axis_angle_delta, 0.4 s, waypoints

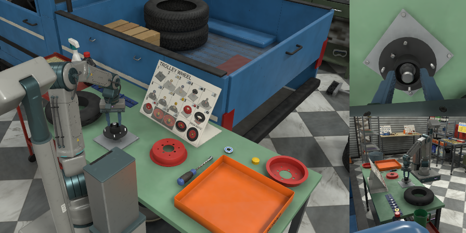R 285 -365 982, 0 1 -100, 71 71 0, 40. Base. Camera -786 462 1939, 53 -63 -57, -76 -65 1

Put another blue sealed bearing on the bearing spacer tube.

position: -5.3 -3.3 3.9; rotation: -0.75 -0.61 -0.25 0.1; gripper: 5.6
base: 0.0 0.0 0.0
